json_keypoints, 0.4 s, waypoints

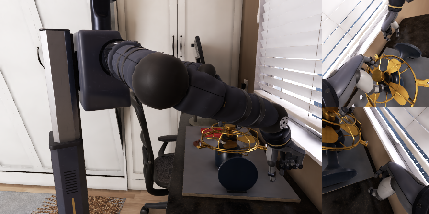R 432 -533 108, 0 2 -100, 98 20 1, 22, tips 15 21 124, 15 72 125, 7 43 74, -10 40 66, -21 39 60. L 465 -290 185, 0 -3 -100, -51 86 -2, 57, tips 15 -11 125, 24 -82 125, 6 -83 125, -10 -41 65, -22 -39 59. Base. Camera -117 -932 454, 41 88 -23, 91 -42 -2
{"right": {"points": [431.0, -534.6, 228.0, 411.2, -536.7, 107.8, 452.0, -528.3, 108.2], "thumb": [15.3, 21.2, 124.2], "index": [15.4, 72.4, 125.3], "middle": [6.5, 43.5, 74.1], "ring": [-9.7, 40.4, 65.8], "little": [-21.3, 38.7, 59.8]}, "left": {"points": [464.3, -286.9, 305.3, 445.5, -257.0, 184.4, 484.2, -322.9, 186.2], "thumb": [14.7, -10.8, 124.7], "index": [23.9, -82.0, 125.5], "middle": [6.0, -82.6, 125.3], "ring": [-9.7, -41.0, 64.8], "little": [-21.5, -39.2, 58.7]}, "base": [0.0, 0.0, 0.000]}

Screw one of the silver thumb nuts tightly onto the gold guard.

{"right": {"points": [465.2, -489.5, 266.5, 445.5, -495.5, 146.5, 484.9, -481.5, 146.6], "thumb": [15.5, 21.4, 124.4], "middle": [5.8, 43.3, 73.3], "ring": [-9.7, 40.5, 65.6], "little": [-21.1, 38.6, 59.8]}, "left": {"points": [465.8, -286.5, 328.1, 446.9, -255.9, 207.4, 485.4, -322.5, 209.0], "thumb": [14.8, -10.4, 124.7], "index": [23.9, -81.8, 125.5], "middle": [5.9, -83.0, 125.3], "ring": [-9.8, -41.0, 65.1], "little": [-21.4, -39.2, 59.0]}, "base": [-0.2, 0.1, -0.001]}
